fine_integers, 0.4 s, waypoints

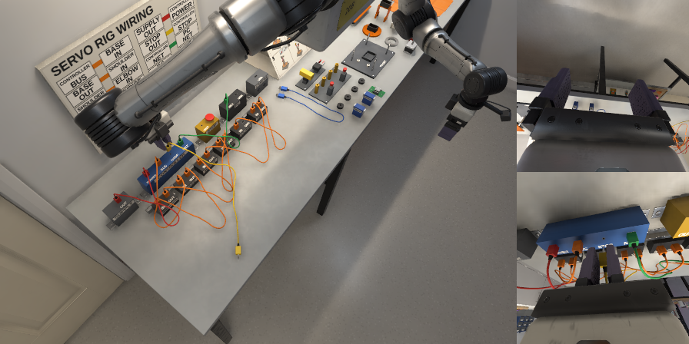R -281 -380 899, 21 0 -98, 0 100 -1, 15. L 403 197 944, 0 0 -100, 0 -100 0, 94. Base. Camera 339 -688 1760, -32 40 -86, 79 61 0
-28056,-37968,89917,-37,29333,-71,1477,40345,19705,94409,31410,1,8,9400,0,0,0

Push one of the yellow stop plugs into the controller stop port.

-28864,-37860,88029,-25,27518,41,0,40285,19753,94367,31419,-3,-6,9400,6,-55,-1
